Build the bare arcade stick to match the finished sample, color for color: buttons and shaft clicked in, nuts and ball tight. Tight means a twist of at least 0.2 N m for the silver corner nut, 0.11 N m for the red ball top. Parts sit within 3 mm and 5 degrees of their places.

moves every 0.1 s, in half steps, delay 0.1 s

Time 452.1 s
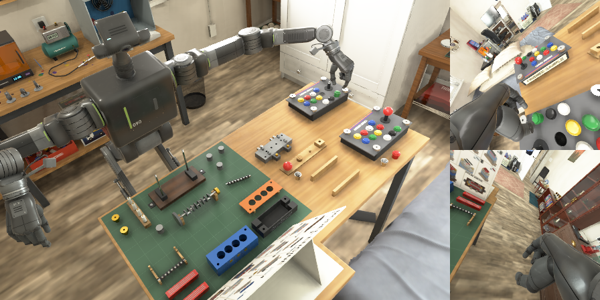C545 R360685364500600500537500407019t514523624i515571626m506543574r490541566l478539560e286668419 L601707542499600500427500568016t515475624i516431625m506457573r490460566l479461559e511666578

L502500501490482508500
hold
hold
L498498499
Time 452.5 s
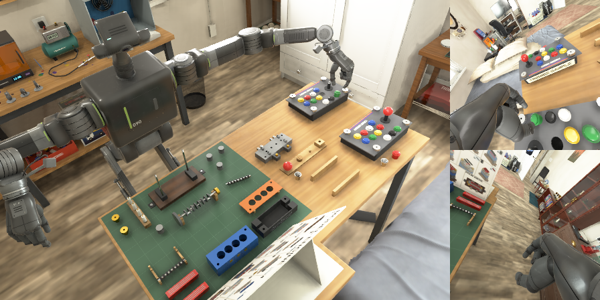C545 R360685364500600500537500407019t514523624i515571626m506543574r490541566l478539560e286668419 L602707543495600493420500560018t515477624i516430625m506457574r490460567l479461560e511666578

hold
L497502501500500500500
L496512499
L496522499
L497530501
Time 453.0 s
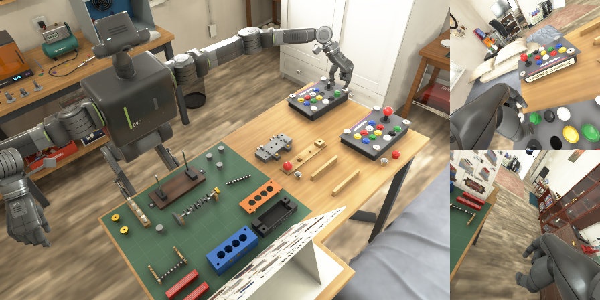C545 R360685364500600500537500407019t514523624i515571626m506543574r490541566l478539560e286668419 L601709543495600494420500560018t515477624i516430625m506457574r490460567l479461560e511666578

L500532500
L500530500
L499520497
L498512499
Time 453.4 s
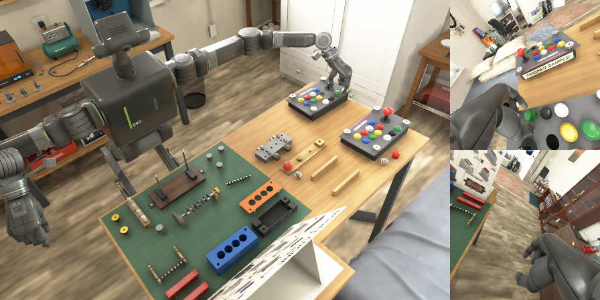C545 R360685364500600500537500407019t514523624i515571626m506543574r490541566l478539560e286668419 L601715543495600493420500560018t515477624i516430625m506457574r490460567l479461560e510667579

L498506499
hold
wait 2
Lt500495500i499504500
hold
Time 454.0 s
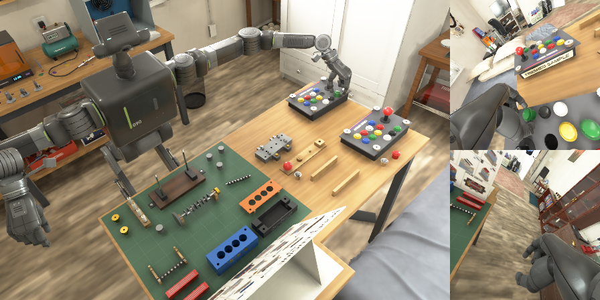C545 R360685364500600500537500407019t514523624i515571626m506543574r490541566l478539560e286668419 L601716543495600493420500560018t515477624i516430625m506457574r490460567l479461560e510667579

Lt500495500i500505500
Lt500496500i500503500
Lt500498499i500503499r500500499
Lt500494498i501508498m500500498r500500497l500500498
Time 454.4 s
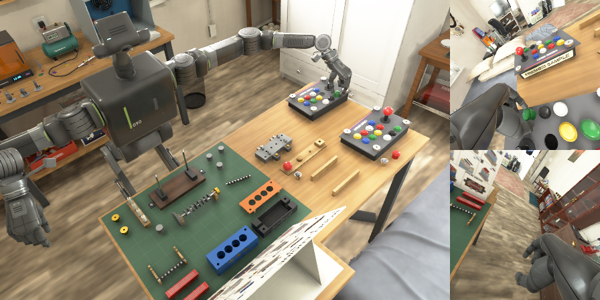C545 R360685364500600500537500407019t514523624i515571626m506543574r490541566l478539560e286668419 L601716543495600493420500560013t515473624i515433626m506457574r490460567l479461560e510667579

L499492497m500500497l501500497
L499482497m500500497r500500497
L498474499t501493499m500500497r500500497l501499497
L498470499501500498500m500500497r500500497
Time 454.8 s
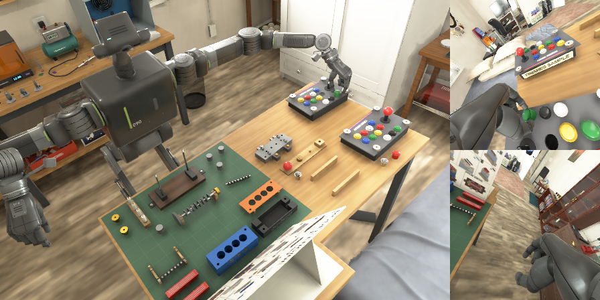C545 R360685364500600500537500407019t514523624i515571626m506543574r490541566l478539560e286668419 L601715543495600493420500560012t515472624i515434625m506456571r490460563l479461557e510667579

L497474498509500494500m500500497r500500497l500500498
L494484494520500487500m500500497r500500497l500500498
L491492492528500480500
L492494490530500477500m500499497r500499498l500499498
